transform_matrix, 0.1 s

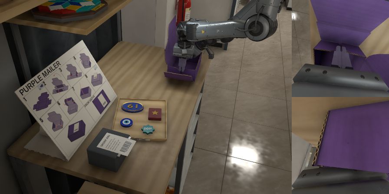R 400 -32 27, 63 -14 -76, -5 97 -22, 30. L 356 167 67, 1 0 -100, 99 13 1, 4. Base. Camera 16 1374 771, 33 -74 -58, -91 -41 1
right matrix: -0.776 -0.049 0.629 0.400 -0.175 0.975 -0.140 -0.032 -0.606 -0.219 -0.765 0.027; gripper: 0.030
left matrix: -0.125 0.992 0.007 0.356 0.992 0.125 0.000 0.167 -0.001 0.006 -1.000 0.067; gripper: 0.004
base: 0.000 0.000 0.000

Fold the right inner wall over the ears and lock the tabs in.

right matrix: -0.754 -0.036 0.655 0.398 -0.171 0.975 -0.142 -0.033 -0.634 -0.219 -0.742 0.016; gripper: 0.029
left matrix: -0.124 0.992 0.002 0.352 0.992 0.124 0.000 0.168 -0.001 0.002 -1.000 0.058; gripper: 0.008
